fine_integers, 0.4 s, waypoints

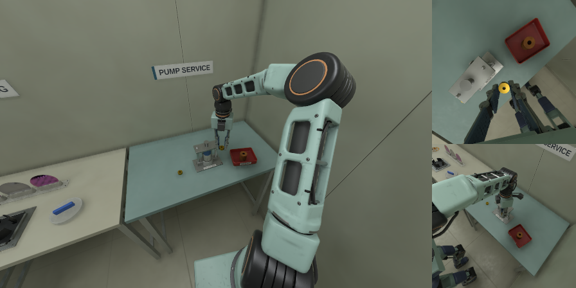R 548 -14 186, -1 -1 -100, -34 -94 1, 26. Base. Camera 2 119 690, 74 -14 -66, -19 -98 0
54751,-1422,18642,30877,-5444,-64,2647,0,0,0

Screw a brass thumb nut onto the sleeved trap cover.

61446,374,24586,31356,-394,-25,0,-19,11,1
